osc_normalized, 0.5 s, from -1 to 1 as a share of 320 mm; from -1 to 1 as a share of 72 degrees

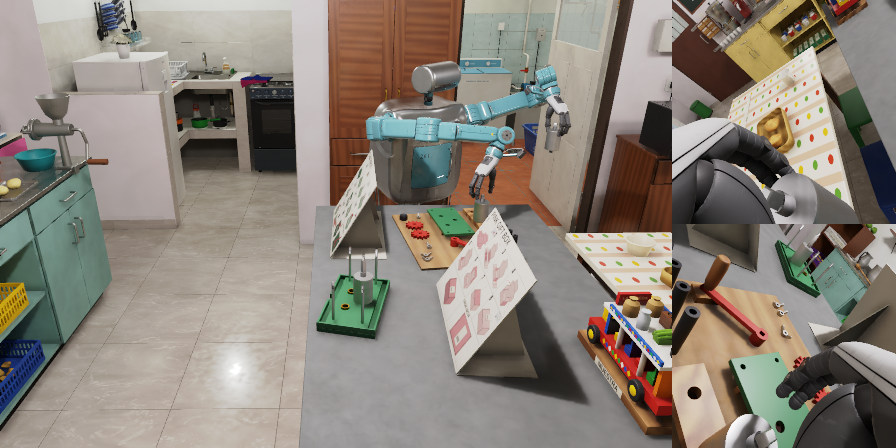R 541 -43 139, 0 0 -100, 21 -98 0, 72, tips 15 4 125, 24 90 126, 6 90 125. L 491 329 320, -1 0 -100, -100 1 1, 48, tips 16 -15 125, 24 -78 125, 7 -78 125. Base. Camera 2007 -1343 854, -83 39 -41, 43 90 -1

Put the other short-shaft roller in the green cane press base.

[-0.002, 0.000, -0.110, 0.000, 0.000, -0.007, -0.50, 0.000, 0.000, 0.000, 0.000, 0.000, 0.000, 0.000, 0.000, 0.000, 0.000, 0.000, 0.000, 0.000, 0.000, 0.000, 0.32, -0.003, 0.001, 0.000, 0.000, 0.000, 0.000, 0.000, 0.000, 0.000, 0.000, 0.000, 0.000]
